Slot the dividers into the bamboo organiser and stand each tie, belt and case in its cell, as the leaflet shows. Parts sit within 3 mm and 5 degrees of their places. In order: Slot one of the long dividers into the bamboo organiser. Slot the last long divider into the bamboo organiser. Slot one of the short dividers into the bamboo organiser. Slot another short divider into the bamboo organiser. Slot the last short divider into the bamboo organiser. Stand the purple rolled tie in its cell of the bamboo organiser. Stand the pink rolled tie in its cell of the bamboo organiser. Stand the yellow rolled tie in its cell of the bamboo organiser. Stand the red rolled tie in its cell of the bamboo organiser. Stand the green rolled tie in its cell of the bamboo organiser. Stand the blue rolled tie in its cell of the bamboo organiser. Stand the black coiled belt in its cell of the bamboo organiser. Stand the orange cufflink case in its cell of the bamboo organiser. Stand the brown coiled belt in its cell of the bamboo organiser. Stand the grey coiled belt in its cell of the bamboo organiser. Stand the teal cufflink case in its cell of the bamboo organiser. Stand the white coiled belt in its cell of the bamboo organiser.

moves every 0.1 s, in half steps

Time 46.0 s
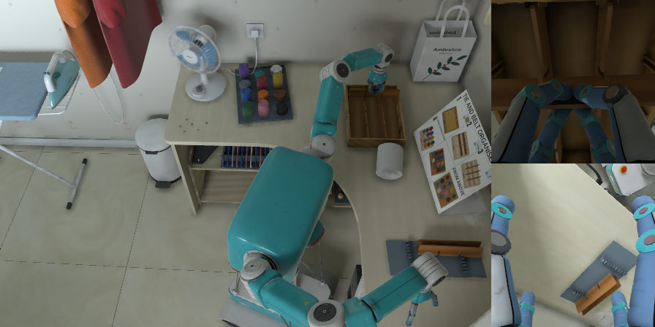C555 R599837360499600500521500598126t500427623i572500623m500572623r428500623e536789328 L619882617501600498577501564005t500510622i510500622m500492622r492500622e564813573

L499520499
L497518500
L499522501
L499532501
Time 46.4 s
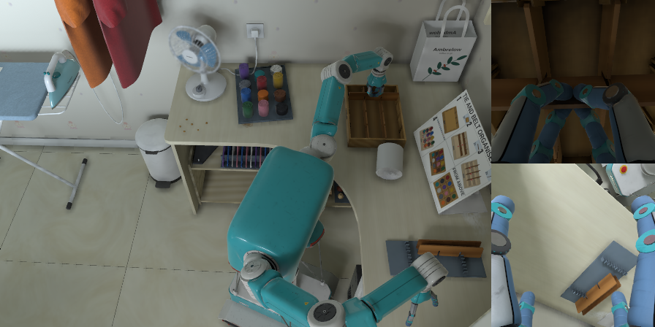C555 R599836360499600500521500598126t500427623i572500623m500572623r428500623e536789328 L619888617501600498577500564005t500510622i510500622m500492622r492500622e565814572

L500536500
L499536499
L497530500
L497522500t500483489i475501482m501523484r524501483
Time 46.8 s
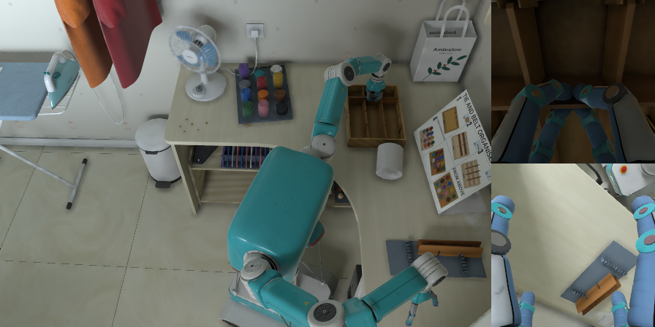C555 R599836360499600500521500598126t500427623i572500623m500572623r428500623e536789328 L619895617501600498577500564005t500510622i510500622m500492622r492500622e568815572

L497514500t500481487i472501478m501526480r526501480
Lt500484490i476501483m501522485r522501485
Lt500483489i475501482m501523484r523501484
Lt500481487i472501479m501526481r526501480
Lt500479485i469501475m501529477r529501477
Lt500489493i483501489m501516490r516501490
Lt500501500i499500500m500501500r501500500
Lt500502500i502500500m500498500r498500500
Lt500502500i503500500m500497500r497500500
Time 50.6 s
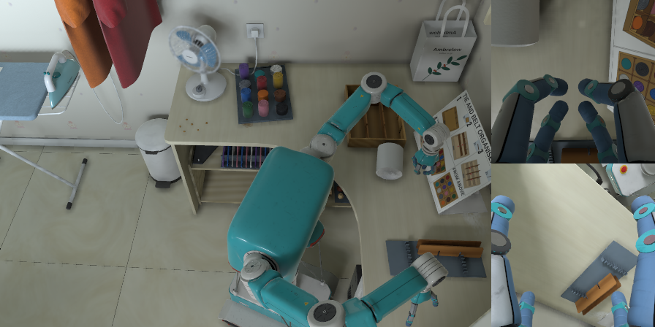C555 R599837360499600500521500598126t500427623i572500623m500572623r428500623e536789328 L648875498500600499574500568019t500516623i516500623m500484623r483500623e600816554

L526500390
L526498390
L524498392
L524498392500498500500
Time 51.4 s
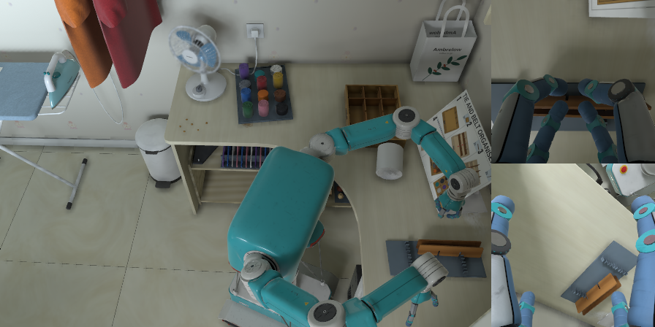C555 R599837360499600500521500598126t500427623i572500623m500572623r428500623e536789328 L658876454499600500573501569019t500516623i516500623m500484623r483500623e623823514

L525508394
L520514412
L514522442
L506520470
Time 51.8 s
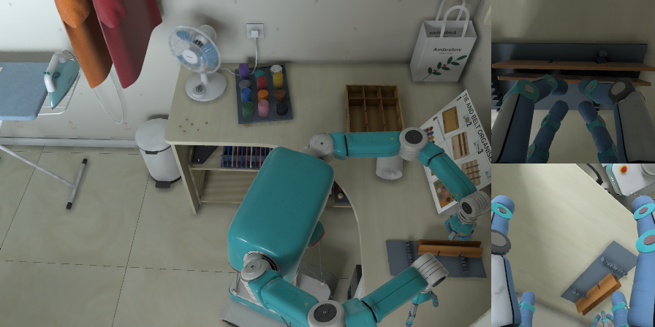C555 R599837359499600500521500598126t500427623i572500623m500572623r428500623e536789328 L664880432500600500572500569019t500516623i516500623m500484623r483500623e625826494

L501510490
hold
hold
L498516493500504500500
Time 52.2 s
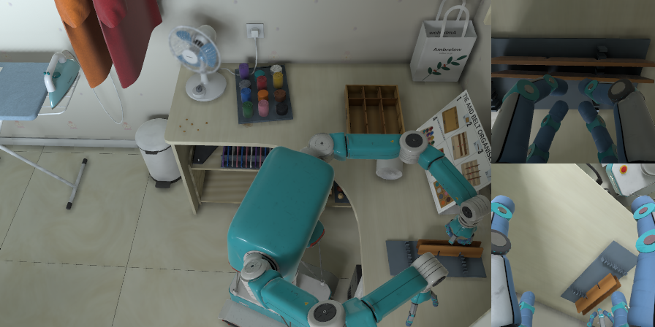C555 R599836360499600500521500598126t500427623i572500623m500572623r428500623e536789328 L664882431501600500572500569019t500516623i516500623m500484623r483500623e625827492

L498536485500508500500
L498546487500508500500
L498544496
L499540501
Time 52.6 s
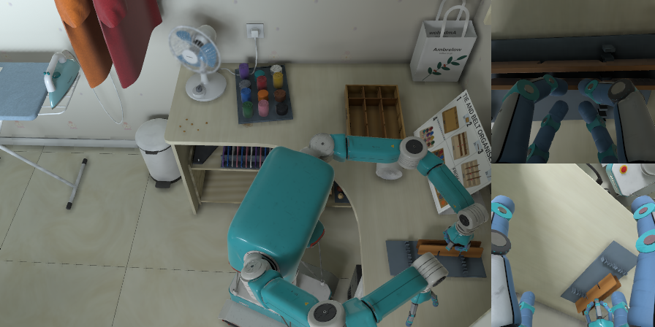C555 R599837360499600500521500598126t500427623i572500623m500572623r428500623e536789328 L664892429500600500575500566019t500516623i516500623m500484623r483500623e625832490

L499532499
L499520499
L498510496
L497506494500500500500
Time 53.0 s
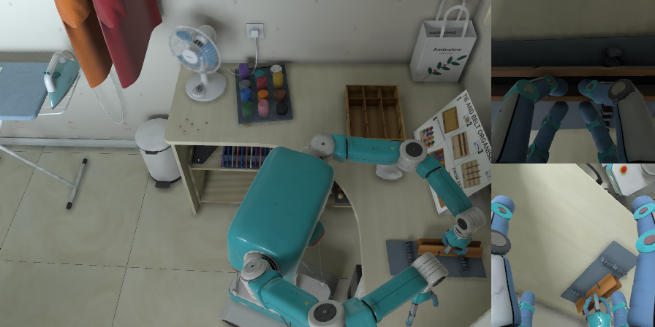C555 R599837360499600500521500598126t500427623i572500623m500572623r428500623e536789328 L664896428500600500575500566019t500516623i516500623m500484623r483500623e625835489

L497506494
hold
L500498500
hold
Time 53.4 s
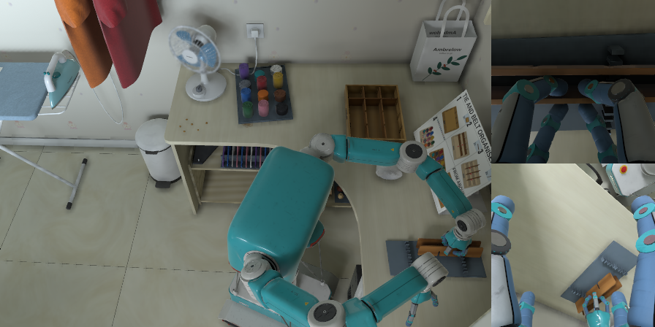C555 R599837360499600500521500598126t500427623i572500623m500572623r428500623e536789328 L664897427500600500575500566019t500516623i516500623m500484623r483500623e625836488

hold
Lt500495500i497500500m500505500r504500500
Li496500500
Lt500494500m500506500r505500501
Lt500494499i496500500m500506499r505500500
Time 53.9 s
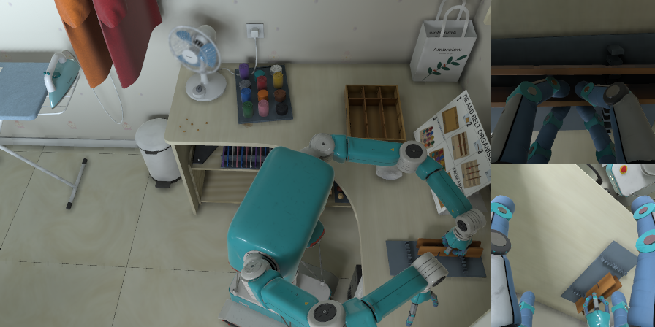C555 R599837360499600500521500598126t500427623i572500623m500572623r428500623e536789328 L664897427500600500575500566011t500512624i513500623m500487624r487500623e625835488

Lt500500499i496500500m500501499r505500500
Li495500500r501500499
Lt500494497i494500497m500509496r508500496
Lt500483491i482500488m500522487r521500487
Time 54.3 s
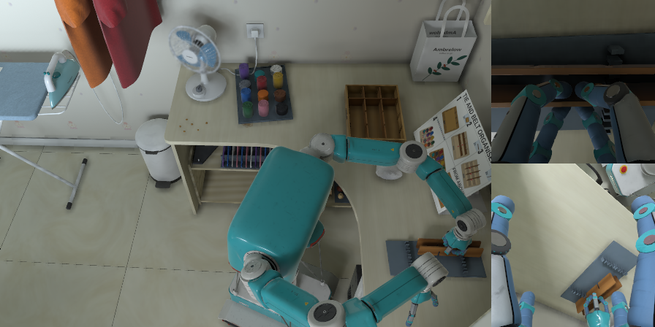C555 R599837360499600500521500598126t500427623i572500623m500572623r428500623e536789328 L664897427500600500575500566011t500512623i511500624m500488623r488500624e625835488

Lt500476485i472500477m500532476r531500476
Lt500476483i469500474m500533473r533500472
L499494501i470500475
L499476501t500478484r533500472
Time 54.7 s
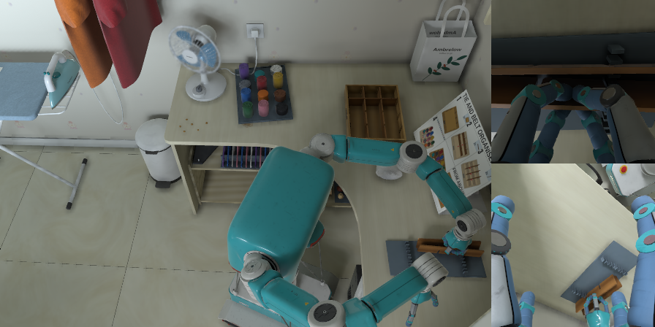C555 R599837360499600500521500598126t500427623i572500623m500572623r428500623e536789328 L664897427500600500575500566003t500508622i509500622m500491622r490500623e625835488

L499454501
L499440501
L497434503
L496422507
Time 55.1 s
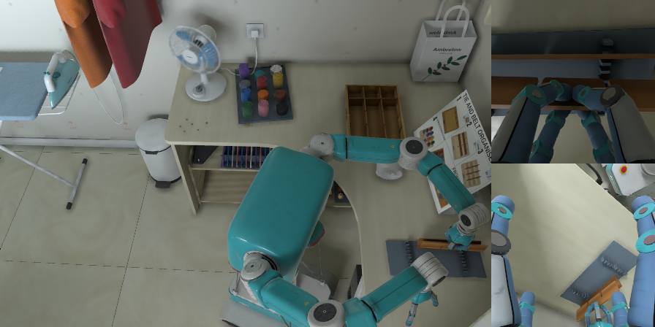C555 R599837360499600500521500598126t500427623i572500623m500572623r428500623e536789328 L664886427500600500575500566003t500508622i509500622m500491622r491500623e624830488

L495410517
L489406536
L484412559e495446561
L477432580e494458582
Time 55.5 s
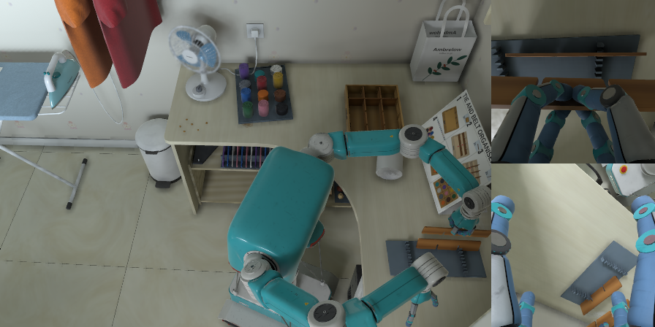C555 R599837360499600500521500598126t500427623i572500623m500572623r428500623e536789328 L662868435500600500575500566003t500508622i509500622m500491622r491500623e624820496

L472452594e491474598
L470472603e484482605
L471486607
L470496606
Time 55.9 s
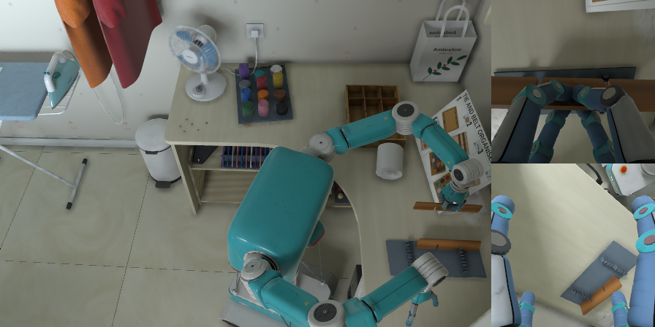C555 R599837360499600500521500598126t500427623i572500623m500572623r428500623e536789328 L656861456501600500575500566003t500508622i509500622m500491622r491500623e620815519

L471502607
L471506607
L470506606
L470506606
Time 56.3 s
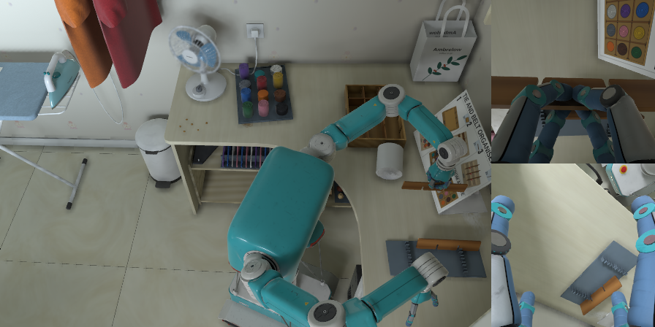C555 R599837360499600500521500598126t500427623i572500623m500572623r428500623e536789328 L650863479501600500575500566003t500508622i509500622m500491622r491500623e611815540

L470506606501500501500
L470504606
L471504604
L470506606
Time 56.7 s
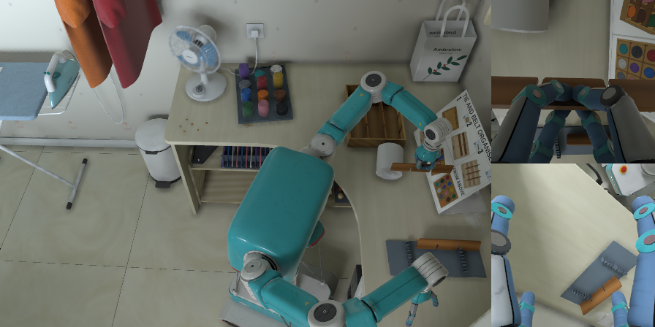C555 R599837360499600500521500598126t500427623i572500623m500572623r428500623e536789328 L644865501500600500575500566003t500508622i509500622m500491622r491500623e596814556

L470506606
L473506606
L473506606t500479485i470500474m499532474
L470506606
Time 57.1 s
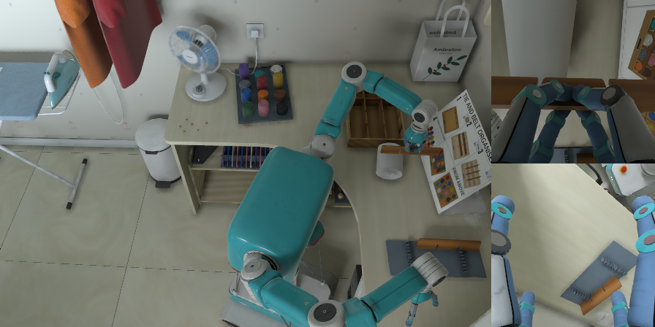C555 R599837360499600500521500598126t500427623i572500623m500572623r428500623e536789328 L638867524501600500575500566003t500508622i509500622m500491623r491500623e579811567

L470506606
L473504606e431494521
L473506606
L473506606
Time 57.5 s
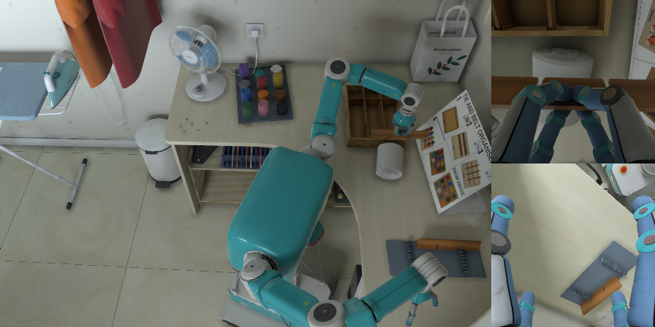C555 R599837360499600500521500598126t500427623i572500623m500572623r428500623e536789328 L632868547501600500575500566003t500508622i509500622m500491623r491500623e563809571

L470506606501498501500
L470506606
L473506606500500500500e462502506
L473506606
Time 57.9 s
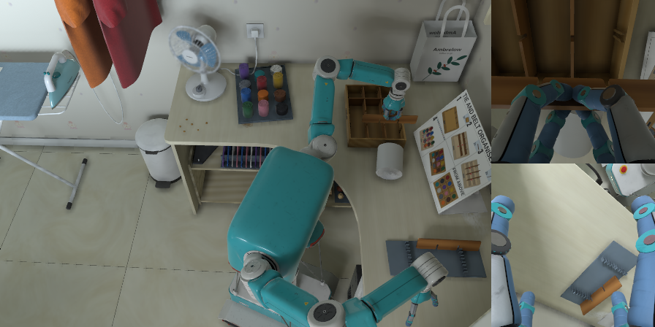C555 R599836360499600500521500598126t500427623i572500623m500572623r428500623e536789328 L626870570500600500574500567003t500508622i509500622m500491623r491500623e553808572

L471508604
L472512603
L475518597
L481524570
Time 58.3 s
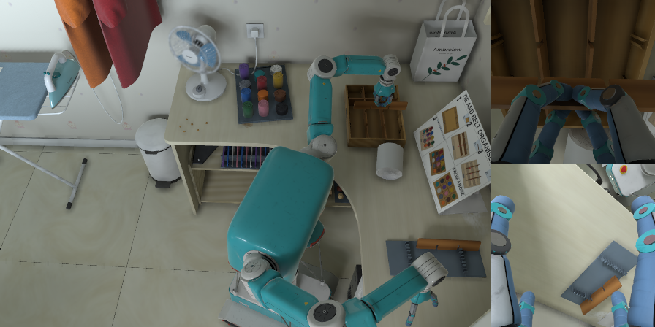C555 R599837360499600500521500598126t500427623i572500623m500572623r428500623e536789328 L620873591500600500574500567003t500508622i509500622m500491623r491500623e550809573

L487526540
L493516516
L499504504i469500473m499532474r533500471
hold
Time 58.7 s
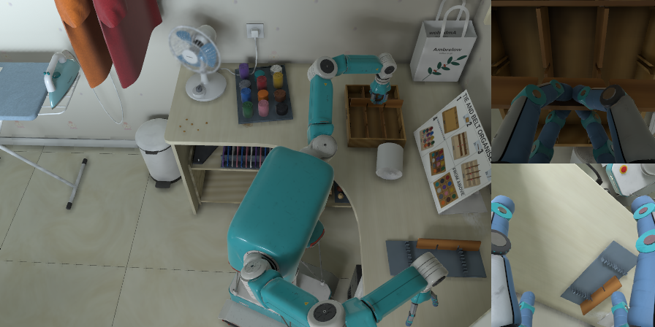C555 R599836360499600500521500598126t500427623i572500623m500572623r428500623e536789328 L618877597500600500575499567003t500508622i509500622m500491623r491500623e551809573

hold
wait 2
L499498499
Lt500479486m499532474e500508503
Lm499532474
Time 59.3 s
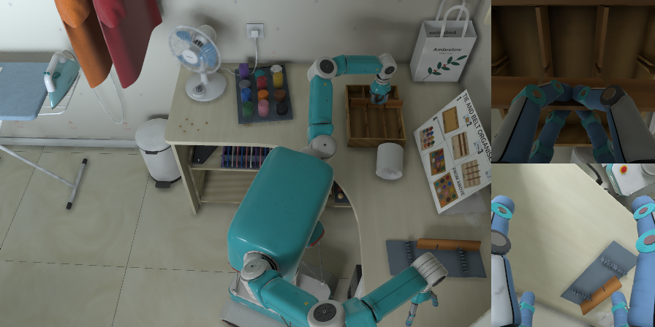C555 R599837360499600500521500598126t500427623i572500623m500572623r428500623e536789328 L618877597500600500575500567003t500508622i509500622m500491623r491500623e551810573

L500498500m499532474
Lm499532474
Lm499532474
L499508501499498501500m499532474
L496524502496496502500m499532474
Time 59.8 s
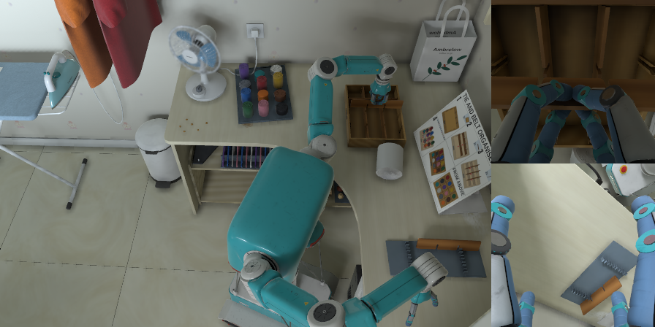C555 R599836360499600500521500598126t500427623i572500623m500572623r428500623e536789328 L618879597500600500574500567003t500508622i509500622m500491623r491500623e551810573

L494532503497496500500m499531474
L497528503m499531474
L499520501m499531474
L500518500m499531474
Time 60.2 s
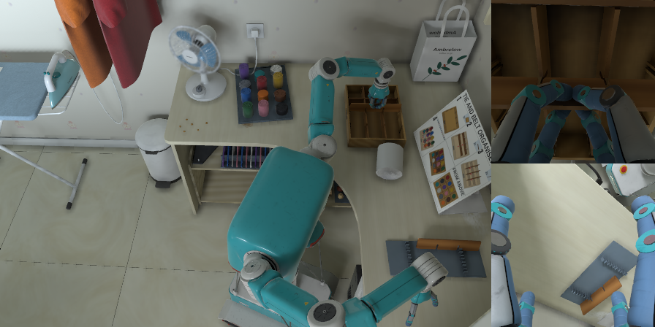C555 R599836360499600500521500598126t500427623i572500623m500572623r428500623e536789328 L618885597500600499573501568003t500508622i509500622m500491623r491500623e553811573

L499522499m499531474
L499532499m499531474
L499536499m499531474
L500536500m498531474
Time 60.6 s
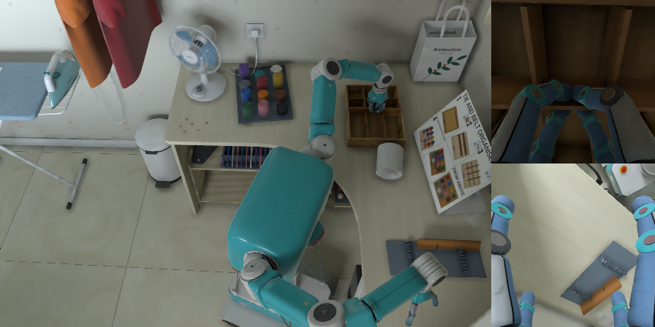C555 R599836360499600500521500598126t500427623i572500623m500572623r428500623e536789328 L618891597500600499573501568003t500508622i509500622m500491623r491500623e555811573

L499530499m498531474
L499522499m498531474
L499514499t499479485m498531474
Lt499479485m498531474
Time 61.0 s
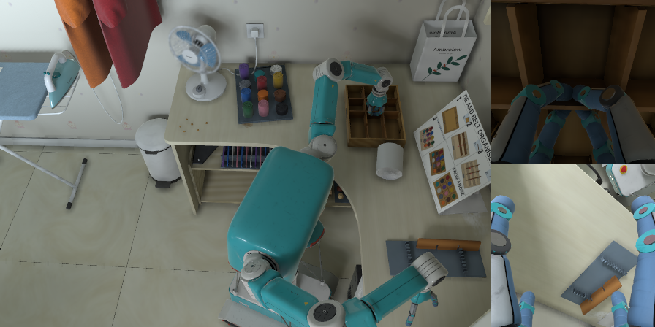C555 R599836360499600500521500598126t500427623i572500623m500572623r428500623e536789328 L618897597500600499573500568003t500508622i509500622m500491623r491500623e557812573

Lm498531474
Lm498531474
Lm498531474
Lt500489493i482500488m499518489r519500487
Lt500499500i499500500m500501500r501500500
Lt500501500i501500500m500499500r499500500
Lt500502500i503500500m500497500r497500500
Lt500503499i503500499m500497499r497500499
Lt500505500i506500500m500495500r495500500
Lt500506500i506500501m500494500r495500500
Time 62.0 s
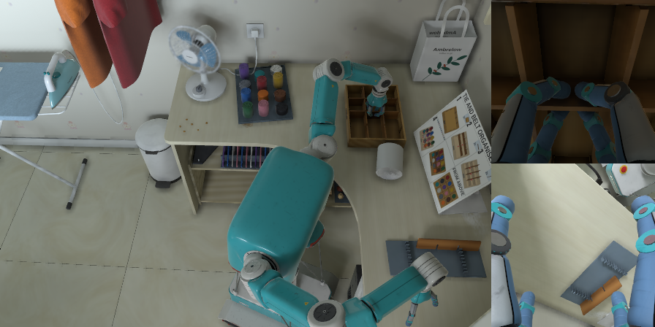C555 R599837360499600500521500598126t500427623i572500623m500572623r428500623e536789328 L618897597500600499573501568011t500512623i513500622m500488623r487500623e557812573

Lt500505500i506500501m500496500
Lt500502500i501500501m500498500r498500500
hold
L499482501e492504503
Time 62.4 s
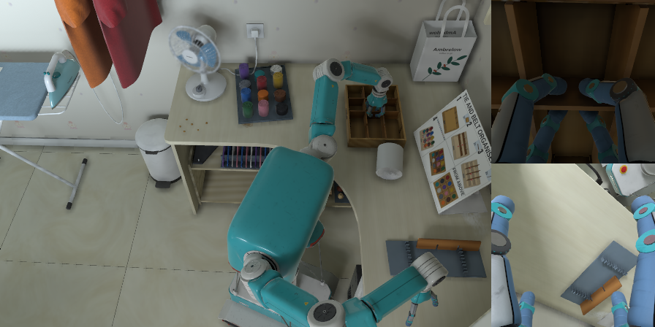C555 R599836360499600500521500598126t500427623i572500623m500572623r428500623e536789328 L618897597500600499573501568020t500517623i517500623m500483623r483500623e557812573

L500458500e482500502
L504432490e476492499
L507412471e474488498
L514414447
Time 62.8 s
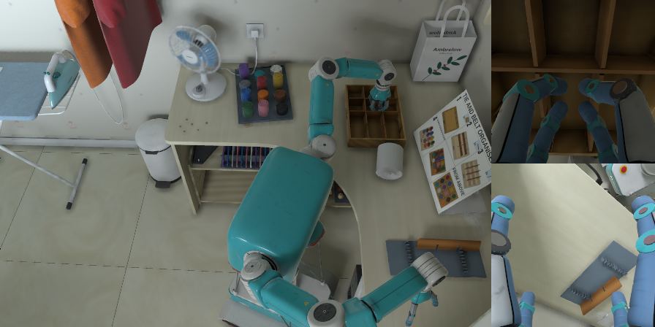C555 R599836360499600500521500598126t500427623i572500623m500572623r428500623e536789328 L619882593500600499573500568020t500517623i517500623m500483623r483500623e552811573

L520434423
L526460404
L529480396
L532492393
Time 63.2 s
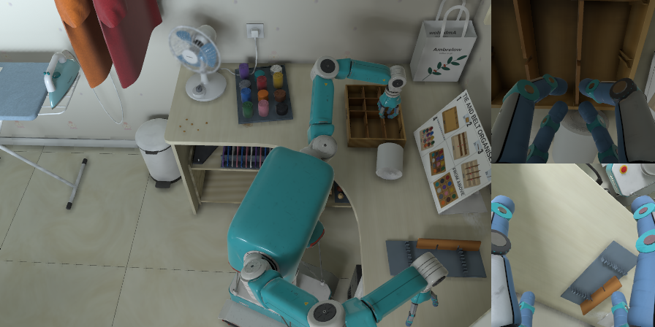C555 R599836360499600500521500598126t500427623i572500623m500572623r428500623e536789328 L625875572500600499573501568020t500517623i517500623m500483623r483500623e553809572

L532498393e537506499
L529500393e544508497
L529500393e552510494
L529500393500502500500
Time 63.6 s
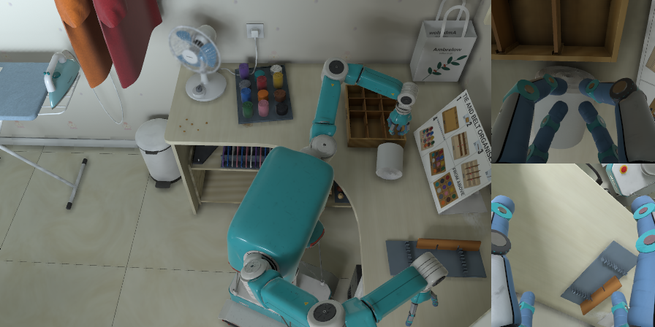C555 R599837360499600500521500598126t500427623i572500623m500572623r428500623e536789328 L632875549500600499573501568020t500517623i517500623m500483623r483500623e562810572

L532498393
L530500394
L529500393
L529498393
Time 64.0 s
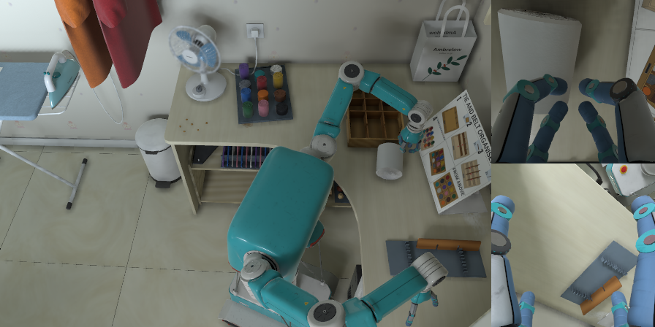C555 R599837360499600500521500598126t500427623i572500623m500572623r428500623e536789328 L639875525499600499574501568020t500517623i517500623m500483623r483500623e578812567

L529498393
L530498394
L530498394500500497500
L530498394
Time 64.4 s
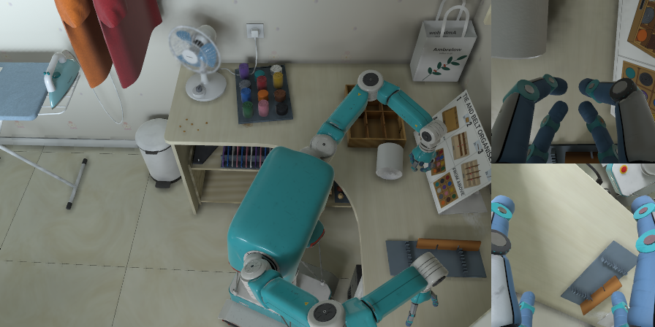C555 R599837360499600500521500598126t500427623i572500623m500572623r428500623e536789328 L646875502500600500574500568020t500517623i517500623m500483623r483500623e595815558

L530500394e574506429
L530500394e571504421
L529498393
L529498393500502500500
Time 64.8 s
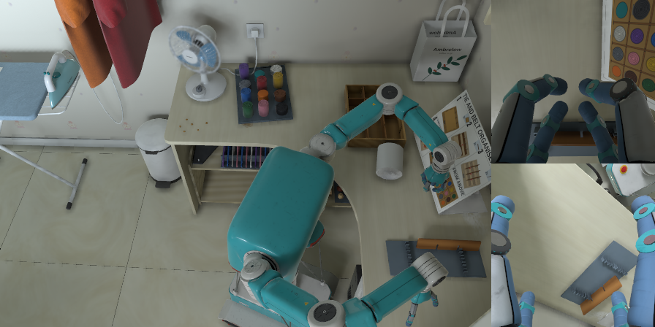C555 R599837360499600500521500598126t500427623i572500623m500572623r428500623e536789328 L653876479500600500574500568020t500517623i517500623m500483623r483500623e610817542

L530498394
L530498394
L529498393
L530502394
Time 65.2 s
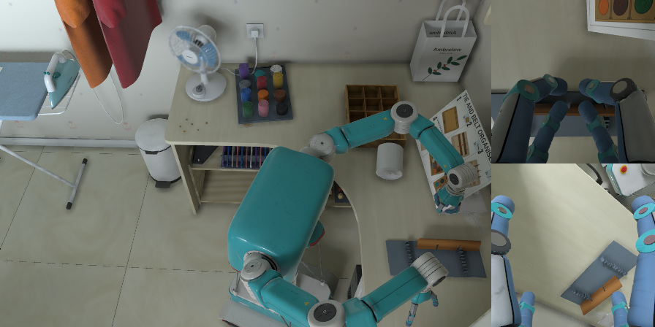C555 R599837360499600500521500598126t500427623i572500623m500572623r428500623e536789328 L659876456499600500574501567020t500517623i517500623m500483623r483500623e621820521

L530508397
L524516416
L514522444
L506520473
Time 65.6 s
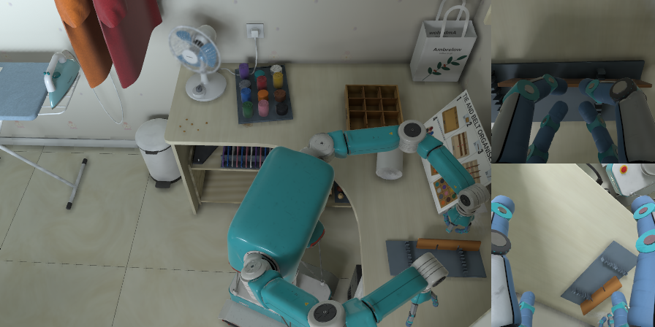C555 R599837360499600500521500598126t500427623i572500623m500572623r428500623e536789328 L664880440499600500574501567020t500517623i517500623m500483623r483500623e624824502

L501510490
L499500499
hold
hold
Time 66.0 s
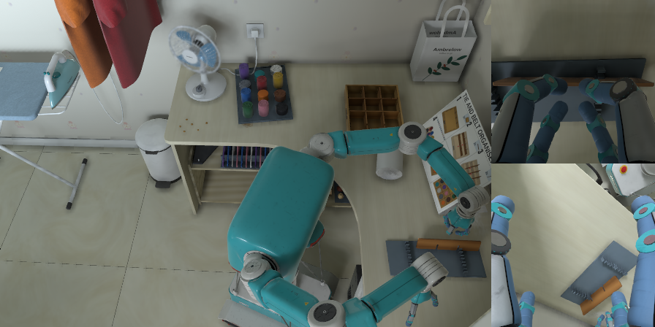C555 R599837360499600500521500598126t500427623i572500623m500572623r428500623e536789328 L664881440500600500574500567020t500517623i517500623m500483623r483500623e625825500

hold
hold
L497496503
hold
L499496501
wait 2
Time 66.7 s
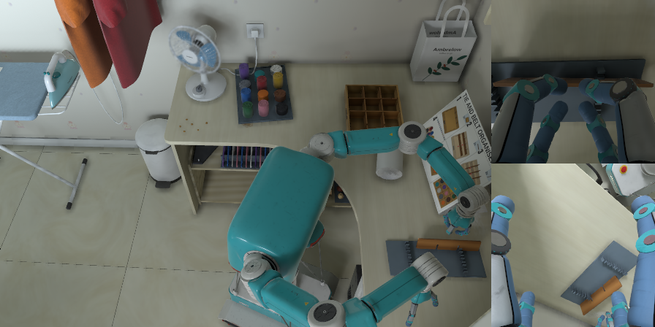C555 R599837360499600500521500598126t500427623i572500623m500572623r428500623e536789328 L664881440500600500574500567020t500517623i517500623m500483623r483500623e625825501

L498512490
L496526480
L496538477501502499500
L498540482
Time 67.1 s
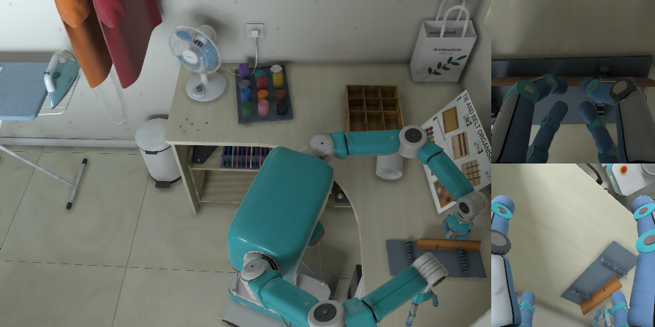C555 R599837360499600500521500598126t500427623i572500623m500572623r428500623e536789328 L664887436500600500575500567020t500517623i517500623m500483623r483500623e625827497

L498540490500500500500
L499536499
L499530501
L497524500
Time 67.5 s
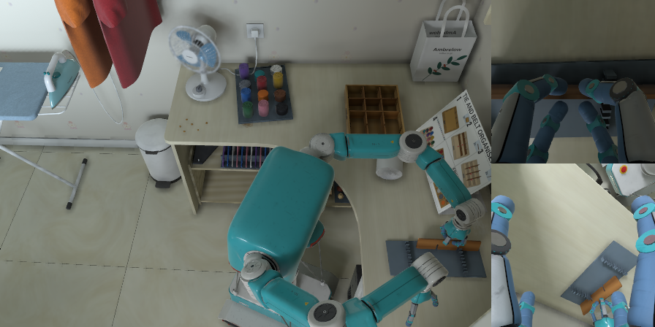C555 R599837360499600500521500598126t500427623i572500623m500572623r428500623e536789328 L664895435500600500575500567020t500517623i517500623m500483623r483500623e625832496

L497514500
hold
hold
hold
Lt500496500i495500500m500504500r504500500
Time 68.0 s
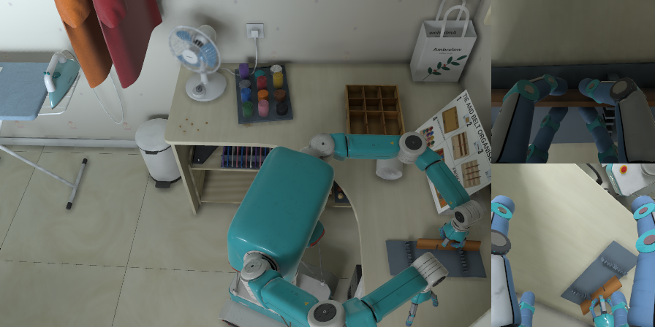C555 R599837360499600500521500598126t500427623i572500623m500572623r428500623e536789328 L664897435500600500575500567020t500517623i517500623m500483623r483500623e625833496

hold
Lt500495500i494500500m500500501r505500500
Lt500495500i494500500m500498500r499500500
Lt500496500i494500500r499500500
